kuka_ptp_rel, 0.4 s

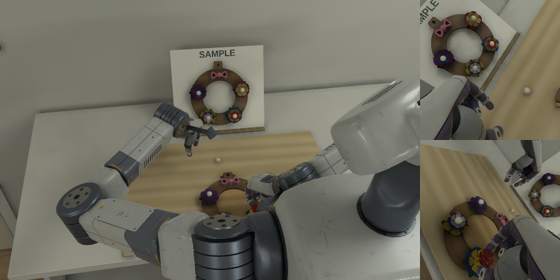R joints 83 15 -114 123 -149 72 -85, 384 59 72, 0 0 -100, 87 50 0, 14, tips 15 25 124, 15 65 125, 7 44 71, -10 40 63, -21 39 57. L joints 54 46 -62 93 58 -55 12, 616 199 82, 0 0 -100, -86 50 0, 17, tips 15 -24 125, 16 -69 126, 6 -44 74, -10 -41 66, -22 -39 59. Torso joints 768. Base. Camera -257 317 1006, 69 -13 -71, -16 -99 3

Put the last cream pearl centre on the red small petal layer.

R: PTP_REL {A1 -0.78, A2 -0.07, A3 -0.60, A4 -0.93, A5 -0.97, A6 -0.65, A7 0.00}
R: GRIP(10.7)
L: PTP_REL {A1 0.01, A2 -0.03, A3 0.00, A4 -0.05, A5 0.01, A6 0.00, A7 -0.02}
L: GRIP(16.7)
